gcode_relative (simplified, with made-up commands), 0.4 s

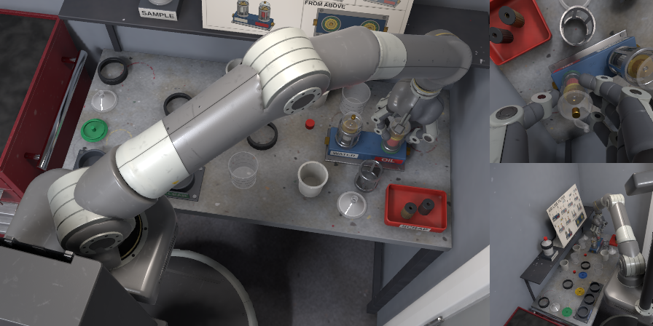R 503 -520 124, 1 2 -100, 39 92 3, 42, tips 0 -29 175, 30 19 175, 0 36 179, -30 20 176. Base. Camera -183 -330 1199, 43 12 -90, 24 -97 -1

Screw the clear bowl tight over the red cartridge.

G91 G1 X-1.6 Y2.3 Z-0.1 A-0.5 B-0.1 C-45.0 S27.0
M100 (index) 0.0 -1.2 -0.7
M100 (ring) 0.0 -0.1 -1.0
